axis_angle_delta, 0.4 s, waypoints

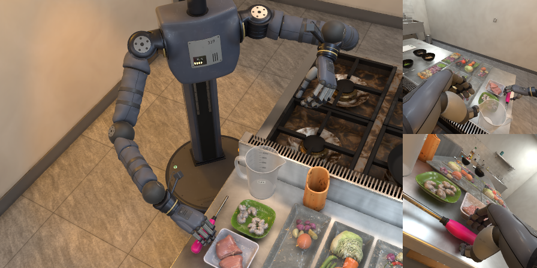R 703 -180 23, 20 25 -95, 68 66 31, 42, tips 15 18 124, 21 75 126, 4 76 125, -12 76 122, -27 78 109. L 545 199 367, 8 -67 -73, -100 -3 -8, 24, tips 15 -27 124, 21 -67 125, 4 -66 125, -12 -67 122, -28 -69 109. Camera 1400 -258 1271, -67 10 -74, 25 96 -9

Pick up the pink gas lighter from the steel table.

right position: 0.0 0.0 -0.5; rotation: -0.72 0.67 0.18 0.2; gripper: 3.4; thumb: 0.0 0.4 0.1; index: 0.0 -0.5 0.0; middle: 0.0 -0.5 0.0; ring: 0.0 -0.4 0.0; little: 0.0 -0.5 0.0
left position: 0.1 0.0 -0.1; gripper: 2.5; thumb: 0.0 0.1 0.0; index: 0.0 0.1 0.0; middle: 0.0 0.0 0.0; ring: 0.0 0.0 0.0; little: 0.0 0.0 0.0
